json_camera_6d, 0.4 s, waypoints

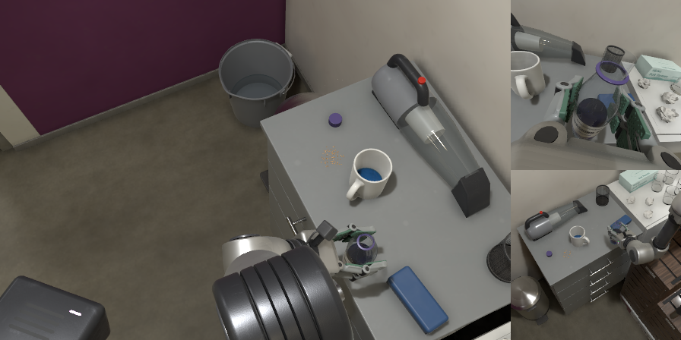R 206 151 999, 88 0 47, 22 88 -42, 54. Camera 1097, -4 -44 -90
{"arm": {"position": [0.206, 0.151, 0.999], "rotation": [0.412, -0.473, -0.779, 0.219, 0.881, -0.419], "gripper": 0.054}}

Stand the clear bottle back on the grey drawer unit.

{"arm": {"position": [0.207, 0.163, 1.023], "rotation": [0.409, -0.483, -0.774, 0.221, 0.875, -0.430], "gripper": 0.052}}
